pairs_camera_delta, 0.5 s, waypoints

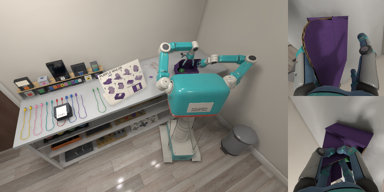R 587 -336 1470, -34 4 94, -67 69 -27, 3, tips 0 -10 122, 12 0 121, 0 7 123, -7 0 123. L 459 -369 1426, 1 38 92, -68 -68 29, 126, tips 0 73 123, 73 0 123, 0 -72 123, -73 0 123. Base. Camera 973, 0 -69 -73

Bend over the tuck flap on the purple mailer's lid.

R: position x=+1 y=+1 z=+2 rotation rx=-0.4 ry=-0.1 rz=+0.2 grip=-3 thumb thumb_x=-2 thumb_y=+8 thumb_z=-4 index index_x=-5 index_y=+5 index_z=-2 middle middle_x=-6 middle_y=-20 middle_z=-15 ring ring_x=+24 ring_y=+3 ring_z=-19 | L: position x=+6 y=+18 z=+18 rotation rx=-8.4 ry=-0.1 rz=+0.0 thumb thumb_x=+0 thumb_y=+0 thumb_z=+0 index index_x=+0 index_y=+0 index_z=+0 middle middle_x=+0 middle_y=+0 middle_z=+0 ring ring_x=+0 ring_y=+0 ring_z=+0 | base forward=+0 left=+0 turn_left=+0.0
